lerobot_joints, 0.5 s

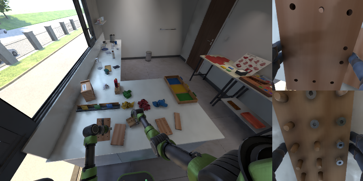R joints -16 25 49 12 -35 162, 637 -48 849, 0 0 -100, -89 -45 0, 107, tips 0 -62 146, 12 61 147, -12 61 147. L joints 7 -10 113 29 -83 77, 497 247 983, 43 25 -87, 8 -97 -24, 113, tips 0 64 146, 12 -66 147, -12 -66 147. Torso joints 785. Base. Head -6 43. Camera 116 -8 1796, 72 -8 -69, -10 -99 0
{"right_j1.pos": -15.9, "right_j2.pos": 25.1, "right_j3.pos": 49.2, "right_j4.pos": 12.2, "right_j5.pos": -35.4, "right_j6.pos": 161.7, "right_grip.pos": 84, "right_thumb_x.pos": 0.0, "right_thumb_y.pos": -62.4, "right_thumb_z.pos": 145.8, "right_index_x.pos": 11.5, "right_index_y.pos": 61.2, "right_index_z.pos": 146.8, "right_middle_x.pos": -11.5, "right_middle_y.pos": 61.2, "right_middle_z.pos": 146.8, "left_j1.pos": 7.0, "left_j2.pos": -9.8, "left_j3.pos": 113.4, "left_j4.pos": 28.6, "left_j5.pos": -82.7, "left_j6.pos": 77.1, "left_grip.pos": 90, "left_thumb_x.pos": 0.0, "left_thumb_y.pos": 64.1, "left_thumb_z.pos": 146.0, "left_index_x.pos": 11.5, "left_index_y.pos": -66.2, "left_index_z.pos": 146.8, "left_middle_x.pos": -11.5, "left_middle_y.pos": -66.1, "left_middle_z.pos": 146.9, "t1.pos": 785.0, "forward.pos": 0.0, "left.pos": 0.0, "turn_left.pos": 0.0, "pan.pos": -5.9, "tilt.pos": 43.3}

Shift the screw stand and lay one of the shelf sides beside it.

{"right_j1.pos": -15.4, "right_j2.pos": 21.1, "right_j3.pos": 65.5, "right_j4.pos": 9.9, "right_j5.pos": -47.6, "right_j6.pos": 164.6, "right_grip.pos": 84, "right_thumb_x.pos": 0.0, "right_thumb_y.pos": -62.0, "right_thumb_z.pos": 145.9, "right_index_x.pos": 11.5, "right_index_y.pos": 61.0, "right_index_z.pos": 146.8, "right_middle_x.pos": -11.5, "right_middle_y.pos": 61.0, "right_middle_z.pos": 146.8, "left_j1.pos": -1.4, "left_j2.pos": -9.6, "left_j3.pos": 112.7, "left_j4.pos": 27.7, "left_j5.pos": -88.0, "left_j6.pos": 69.1, "left_grip.pos": 78, "left_thumb_x.pos": 0.0, "left_thumb_y.pos": 19.9, "left_thumb_z.pos": 145.3, "left_index_x.pos": 11.5, "left_index_y.pos": -28.1, "left_index_z.pos": 148.8, "left_middle_x.pos": -11.5, "left_middle_y.pos": -28.0, "left_middle_z.pos": 148.9, "t1.pos": 785.1, "forward.pos": 0.0, "left.pos": -0.1, "turn_left.pos": 0.0, "pan.pos": -5.9, "tilt.pos": 43.3}
